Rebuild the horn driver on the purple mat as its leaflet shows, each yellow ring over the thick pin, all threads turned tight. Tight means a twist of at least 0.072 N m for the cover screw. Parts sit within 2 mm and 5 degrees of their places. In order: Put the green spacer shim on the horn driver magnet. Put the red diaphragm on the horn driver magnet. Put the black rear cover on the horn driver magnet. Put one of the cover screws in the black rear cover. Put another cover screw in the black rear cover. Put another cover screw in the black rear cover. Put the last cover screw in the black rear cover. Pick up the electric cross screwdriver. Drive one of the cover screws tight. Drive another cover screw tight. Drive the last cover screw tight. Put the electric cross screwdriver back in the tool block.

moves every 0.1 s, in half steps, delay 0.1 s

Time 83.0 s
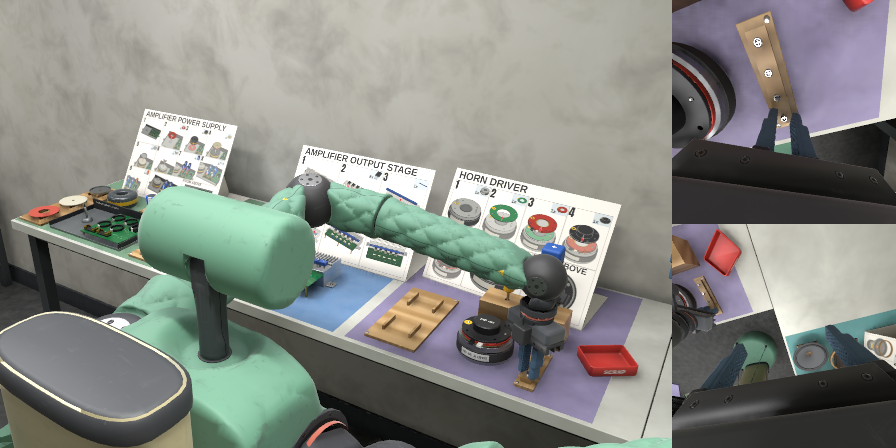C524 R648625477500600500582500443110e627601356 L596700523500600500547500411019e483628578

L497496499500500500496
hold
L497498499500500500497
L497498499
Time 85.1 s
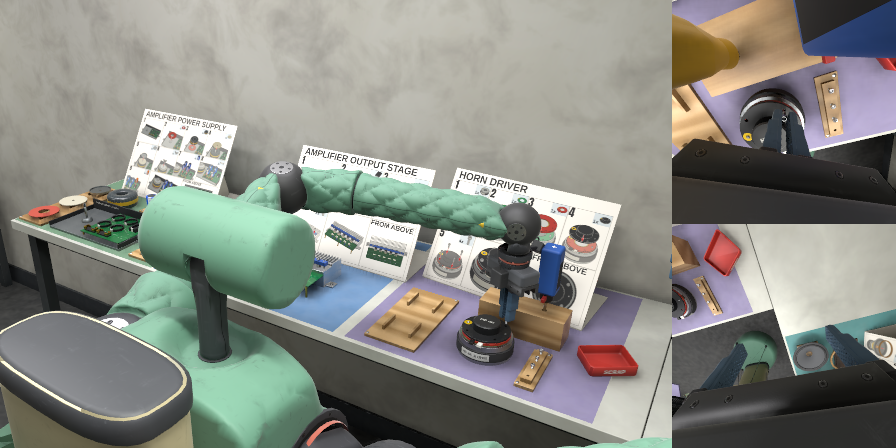C524 R648625477500600500582500443110e627601356 L591687554500600500545500411008e469624586

hold
L497500499
L497502499
L497504499
L497504499
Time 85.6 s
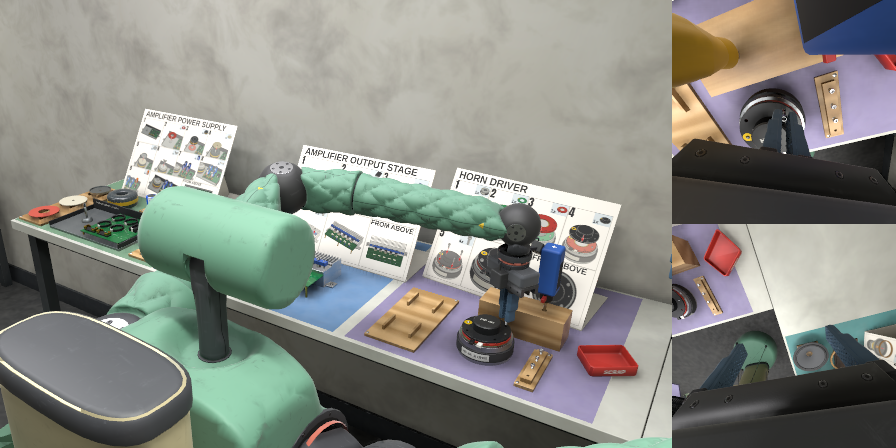C524 R648625477500600500582500443110e627601356 L591687554500600500545500411008e469625586

L497504499
L497504499
L497504499
L497506499
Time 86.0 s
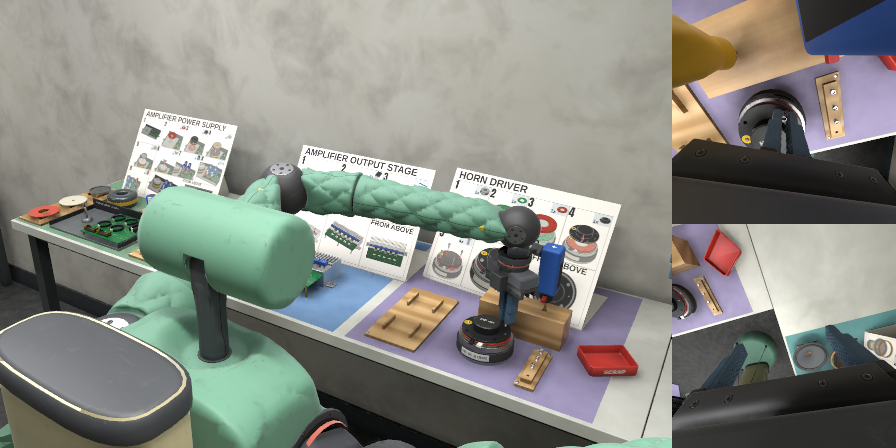C524 R648625477500600500582500443110e627601356 L591689554500600500545500411008e469625586

L497508499
L497510499
L497508499
hold
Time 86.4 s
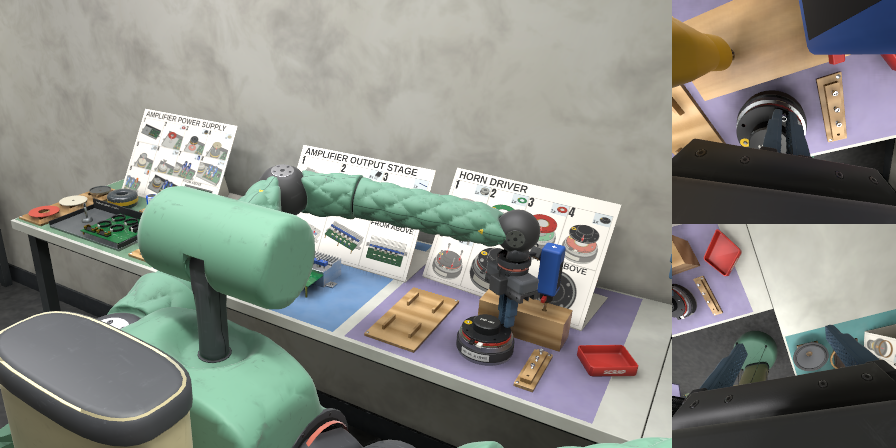C524 R648625477500600500582500443110e627601356 L591691554500600500545500411008e469627586

L497496499
hold
hold
hold
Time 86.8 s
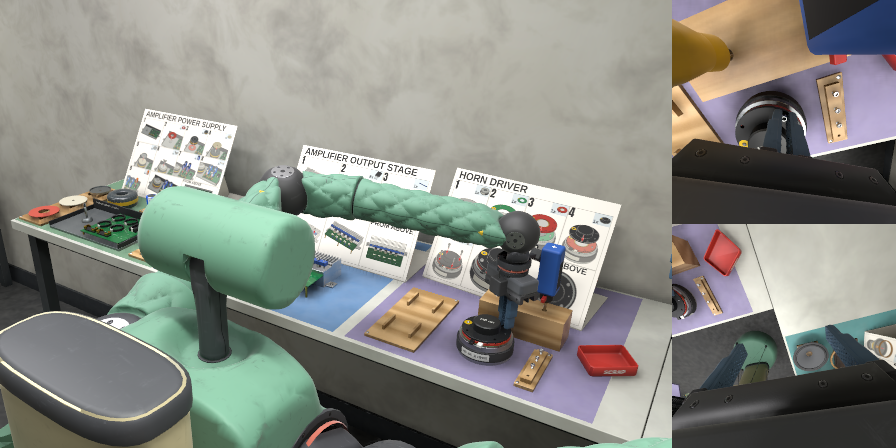C524 R648625477500600500582500443110e627601356 L591691554500600500545500411008e469627586

hold
hold
L497496499500500500511
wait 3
L497494499
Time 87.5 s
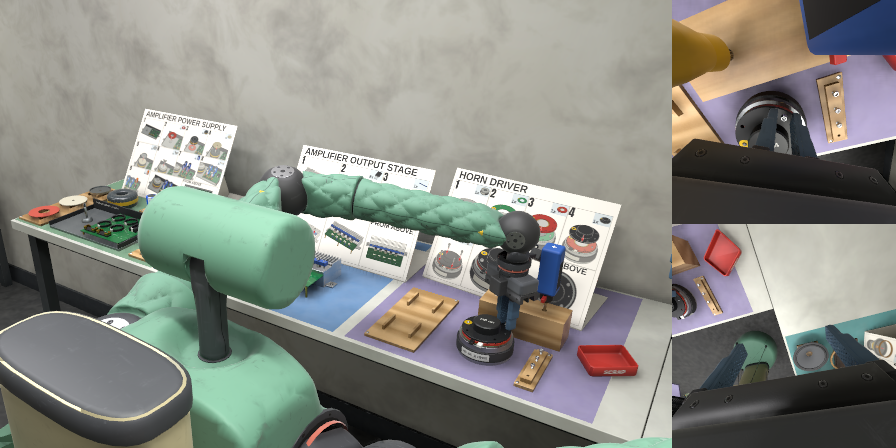C524 R648625477500600500582500443110e627601356 L591691554500600500545500411019e469627586

L496480498
L498462492
L501448471
L508448444
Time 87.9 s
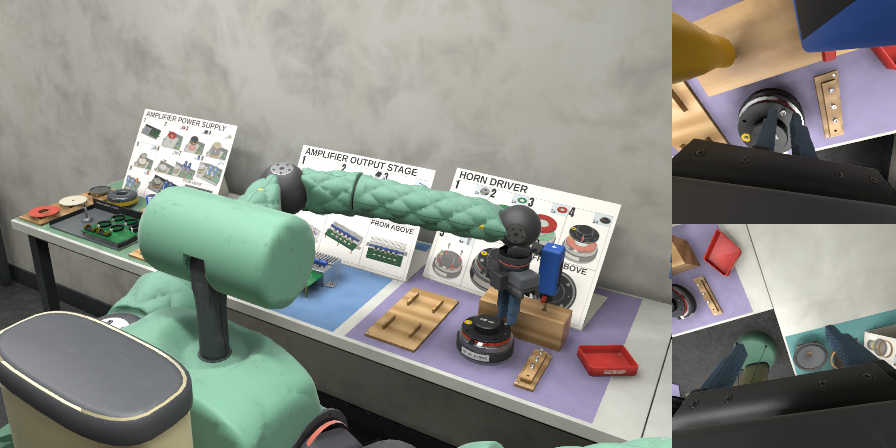C524 R648625477500600500582500443110e627601356 L591687553500600500545500411019e469625586

L523468418500498500500
L533500409
L538538416500498500500e571520466
L531560439e560530472
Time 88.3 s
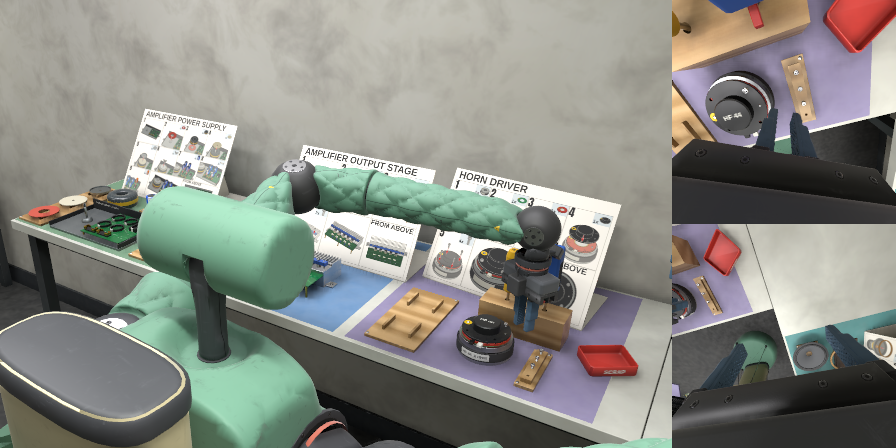C524 R648625476500600500582500443110e627601356 L597683536500600500546500411019e476622581

L517562463
L505544485
L498522497
hold
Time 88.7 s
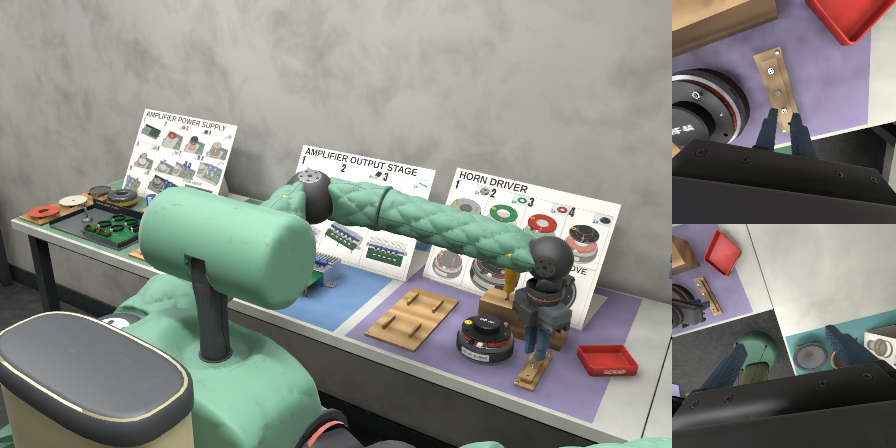C524 R648625477500600500582500443110e627601356 L600695529500600500546500411019e483626578

L497498499
hold
hold
L497506499
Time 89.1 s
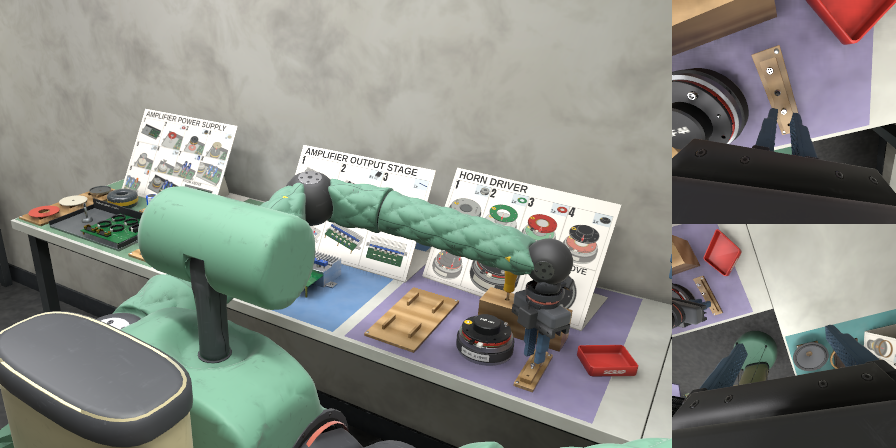C524 R648625477500600500582500443110e627601356 L600695529500600500546500411019e484627578

L497516499
L497522499
L497520499
hold
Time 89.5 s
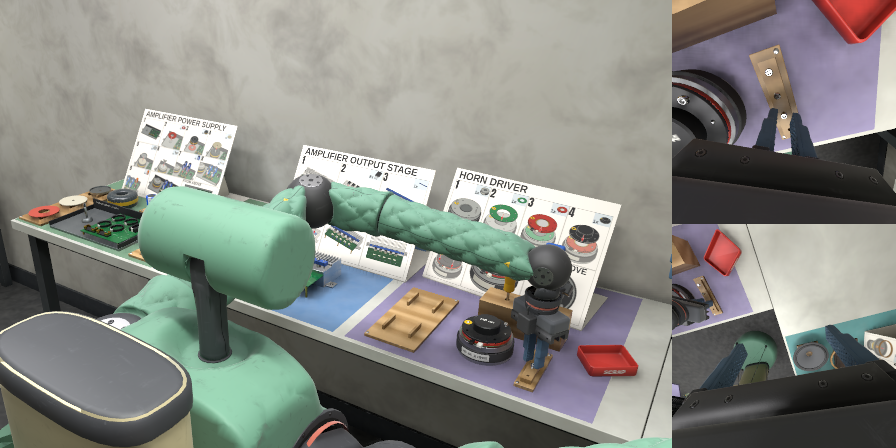C524 R648625477500600500582500443110e627601356 L600700529500600500546500411019e484629578

hold
L497496499
hold
L497498499500500500492
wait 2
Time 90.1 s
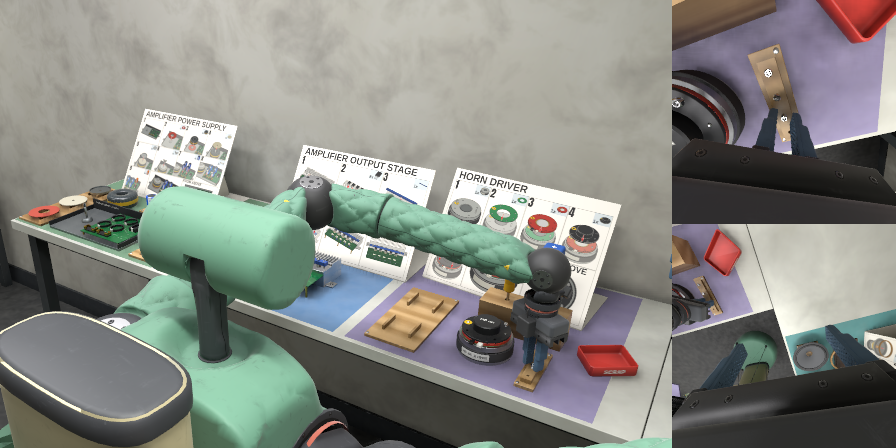C524 R648625477500600500582500443110e627601356 L600700529500600500546500411019e484630578

L499496498500500500494
L499496498500500500496
hold
L496494500500500500497
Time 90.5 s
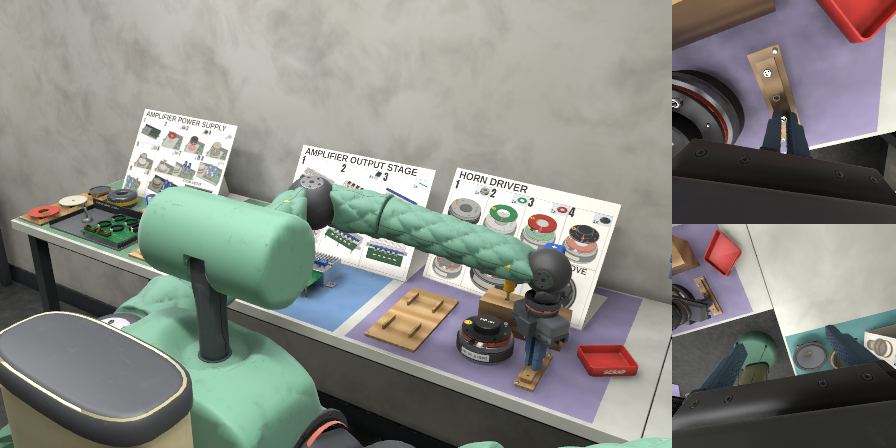C524 R648625477500600500582500443110e627601356 L600700529500600500546500411008e484630578

L496478500
L496460500
L490436504499502498500
L479422508500504500500
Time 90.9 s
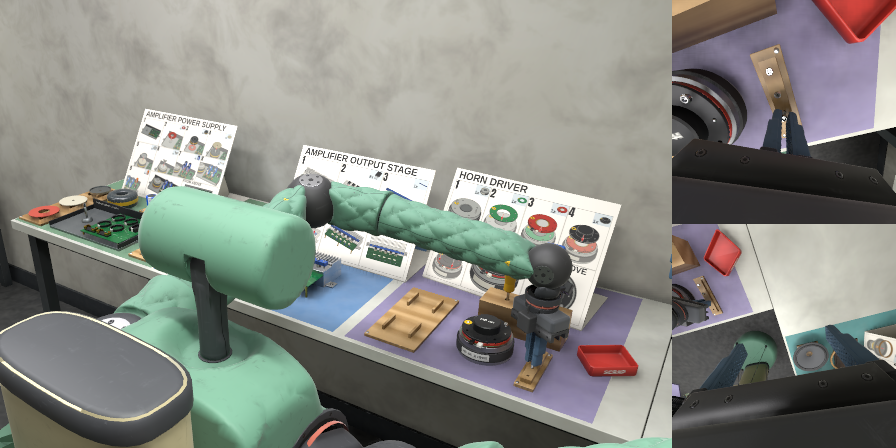C524 R648625477500600500582500443110e627601356 L600695529500600500546500411008e483627578

L458418516500510500500e469466510
L439428526500514500500e451472520
L425444539500516500500e436482530
L419462547500518500500e431494533
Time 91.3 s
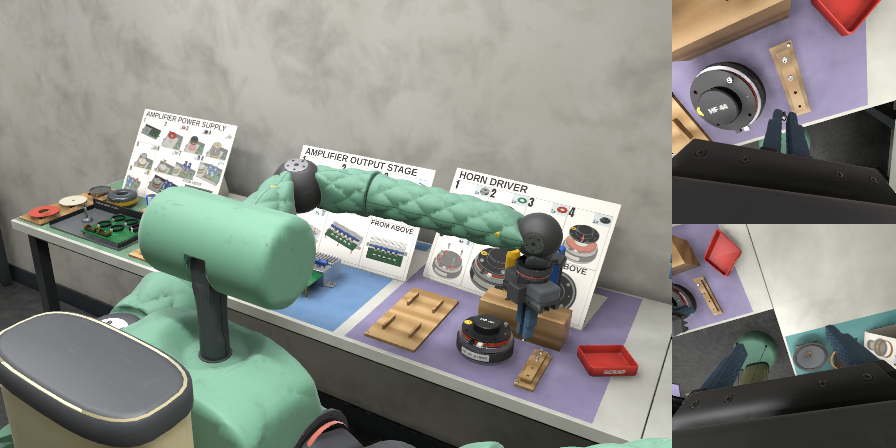C524 R648625477500600500582500443110e627601356 L591680534500600500539500408008e471619583

L417482553500516500500e428506535
L423502554500512500500e431518533
L434524550500508500500e442526528
L448540541
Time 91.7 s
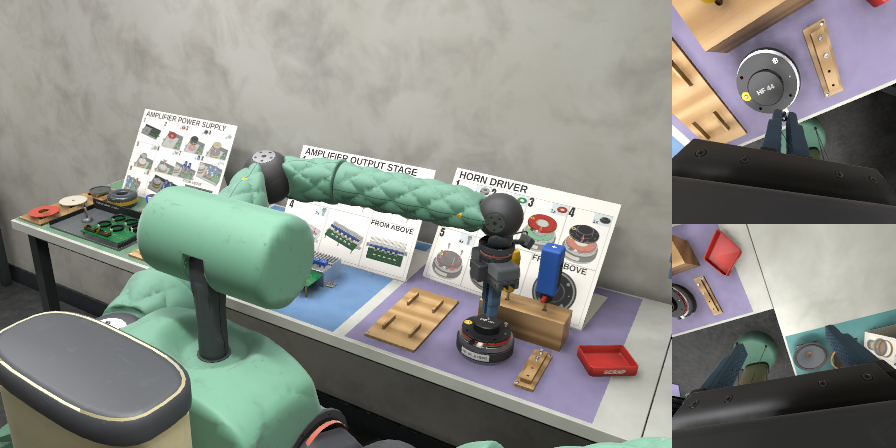C524 R648625477500600500582500443110e627601356 L577678543501600500530500405008e458619589

L468542524
L485534509
L496518500
hold
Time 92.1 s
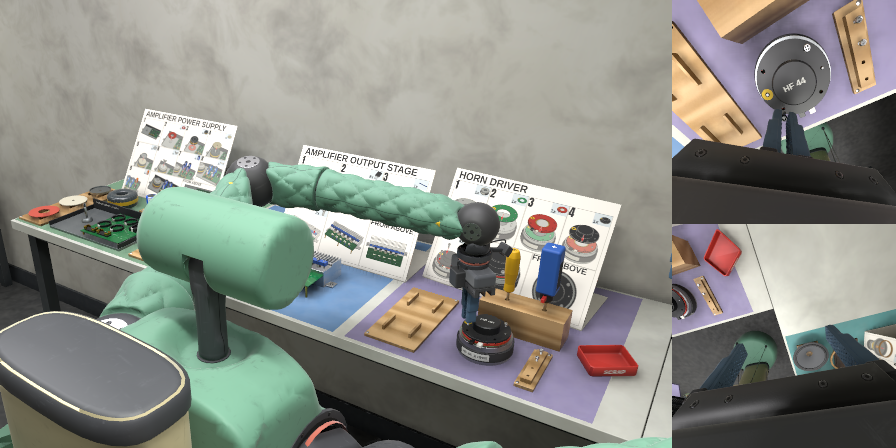C524 R648625477500600500582500443110e627601356 L570687549500600500528500404008e451625593

hold
hold
L496500500
L497504502
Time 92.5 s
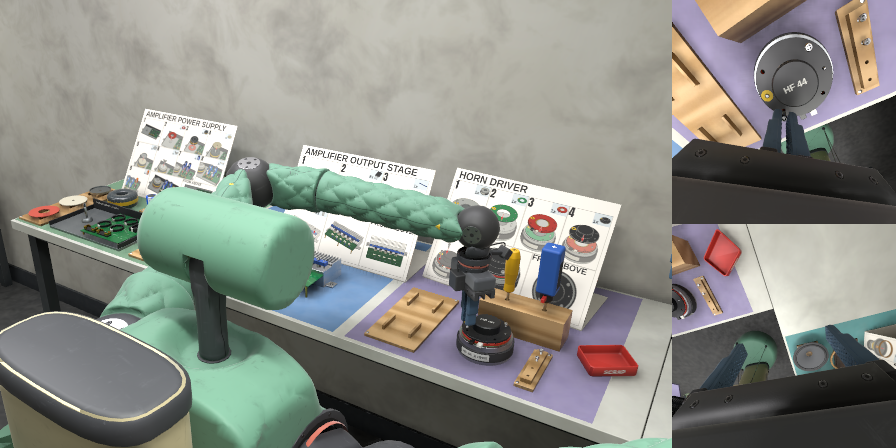C524 R648625477500600500582500443110e627601356 L570687549500600500529500404008e451625593

L498506501
L498504501
L497502499
L497502499
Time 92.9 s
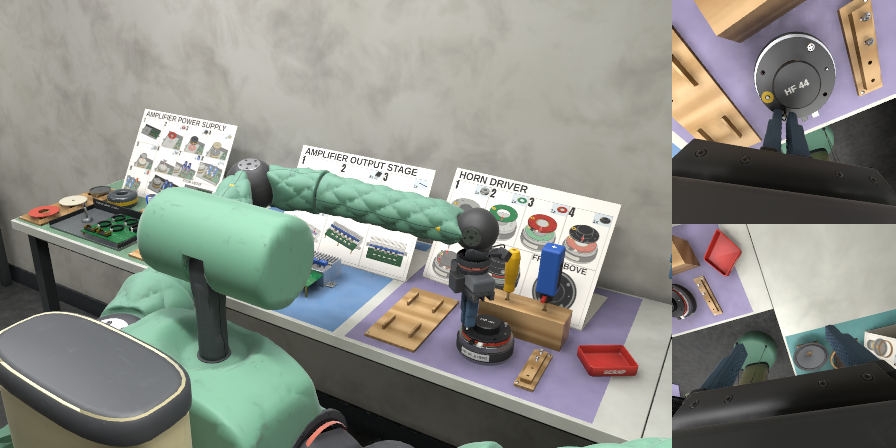C524 R648625477500600500582500443110e627601356 L570688550500600500529500404008e451625593

L497504499
L497508499
L497508499
L497510499
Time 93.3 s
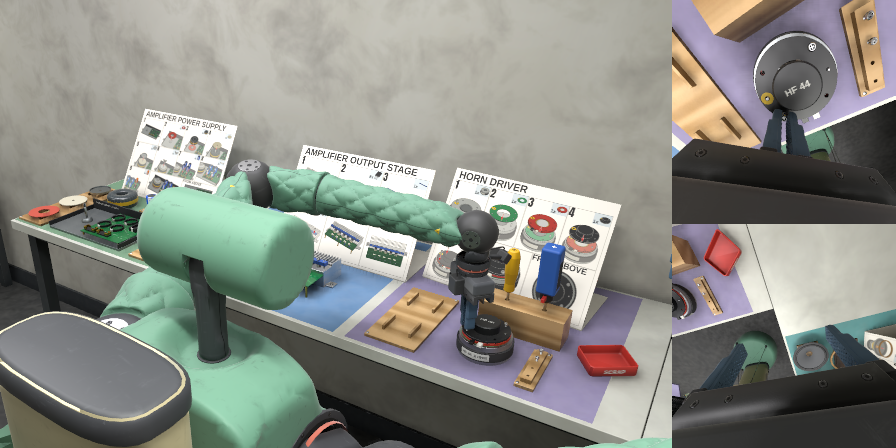C524 R648625477500600500582500443110e627601356 L570690550500600500529500404008e451627593

L497508499
hold
L497496499
hold
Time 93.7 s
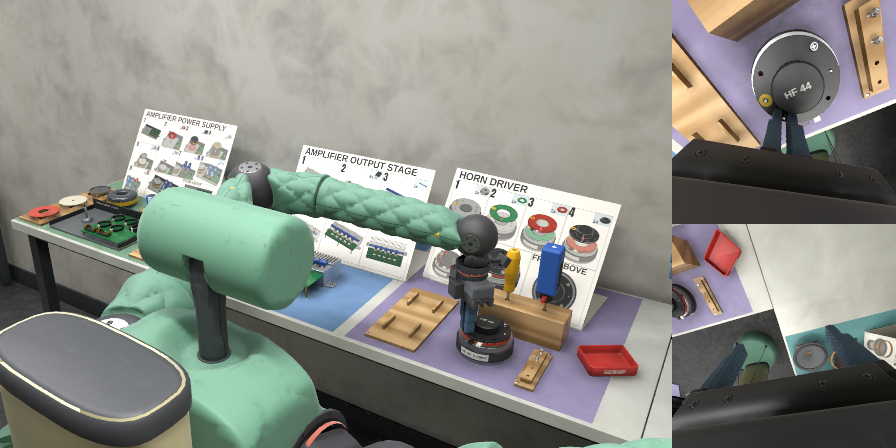C524 R648625477500600500582500443110e627601356 L570692550500600500529500404008e451627593

hold
hold
hold
hold
L497496499500500500511
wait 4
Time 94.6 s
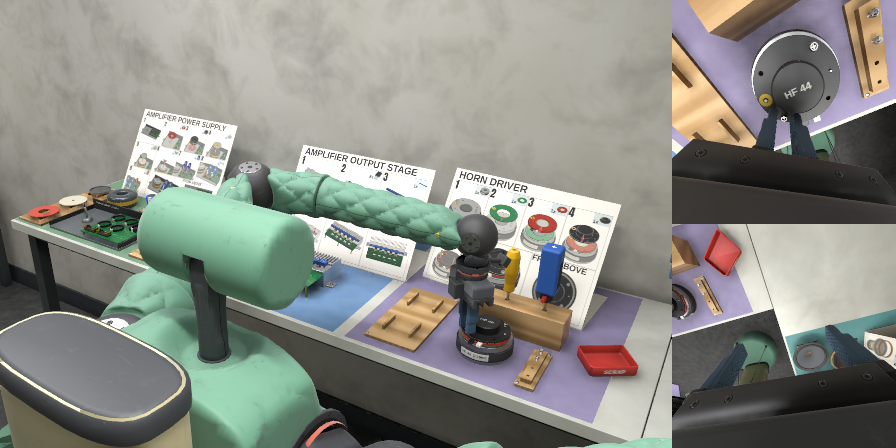C524 R648625477500600500582500443110e627601356 L570691550500600500529500404019e451627593

L499480498500498500500
L502458496500494500500
L520434490500484500500
L541422482500474500500
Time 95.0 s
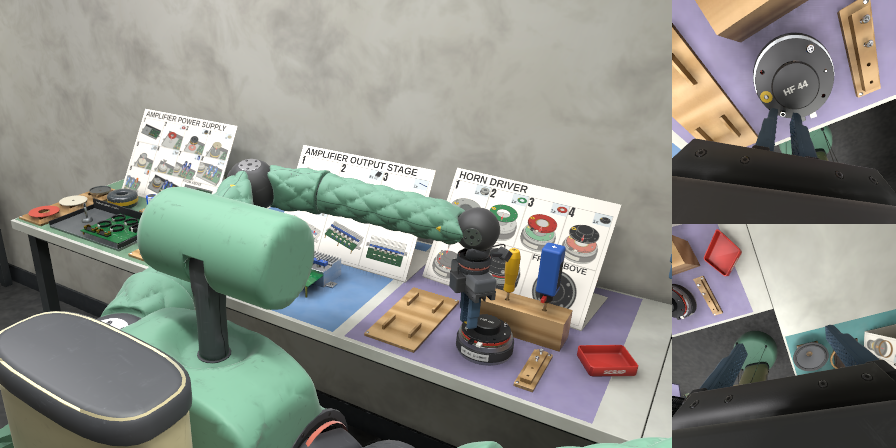C524 R648625477500600500582500443110e627601356 L572684549500600500534500406019e452624592

L562434471500466500500
L573458467500462500500e584476460
L579484464500460500500e589484457
L579502464500460500500
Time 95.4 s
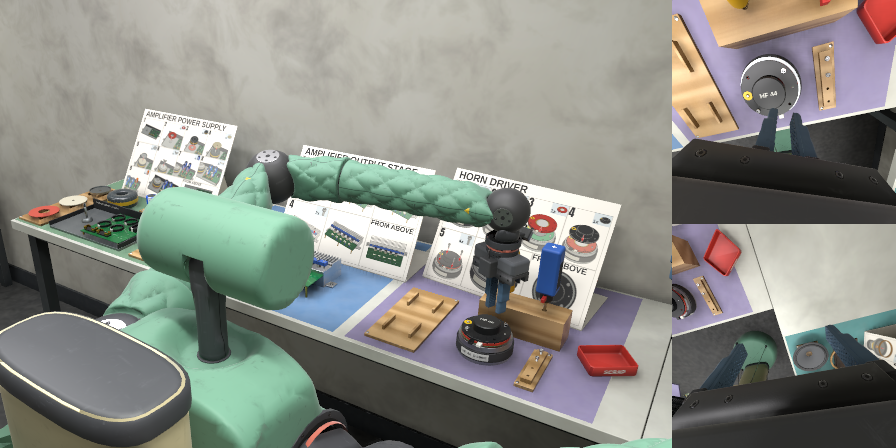C524 R648625477500600500582500443110e627601356 L584675543500600500554500416019e463618587

L575522466500460500500
L573538469502460499500
L559560478501464497500
L541576487501468497500
